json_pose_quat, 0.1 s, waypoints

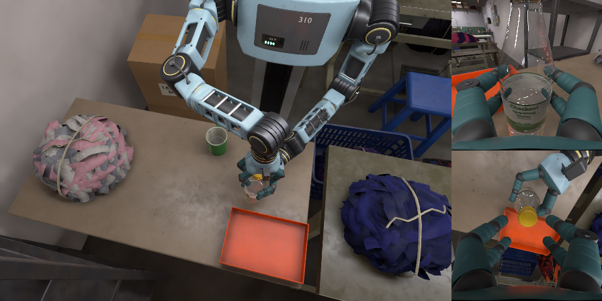R 515 -3 235, 2 1 -100, -32 95 1, 52, tips 19 -34 131, 19 35 131, -19 33 131, -19 -33 131. L 513 -13 105, 87 -49 0, -49 -87 0, 47, tips 19 31 130, 19 -32 131, -19 -32 131, -19 32 131. Camera 786 -20 914, -43 -12 -90, -23 97 -2
{"right": {"position": [0.515, -0.003, 0.235], "rotation": [0.011, -0.161, 0.987, 0.005], "gripper": 0.052, "thumb": [0.019, -0.034, 0.131], "index": [0.019, 0.035, 0.131], "middle": [-0.019, 0.033, 0.131], "ring": [-0.019, -0.033, 0.131]}, "left": {"position": [0.513, -0.013, 0.105], "rotation": [0.178, 0.685, -0.180, 0.684], "gripper": 0.047, "thumb": [0.019, 0.031, 0.130], "index": [0.019, -0.032, 0.131], "middle": [-0.019, -0.032, 0.131], "ring": [-0.019, 0.032, 0.131]}}

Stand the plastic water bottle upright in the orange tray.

{"right": {"position": [0.472, -0.025, 0.279], "rotation": [0.125, -0.160, 0.978, 0.042], "index": [0.019, 0.034, 0.131]}, "left": {"position": [0.512, -0.013, 0.106], "rotation": [0.177, 0.682, -0.184, 0.685], "gripper": 0.033, "thumb": [0.019, 0.006, 0.122], "index": [0.019, 0.006, 0.116], "middle": [-0.019, 0.006, 0.116], "ring": [-0.019, -0.007, 0.116]}}
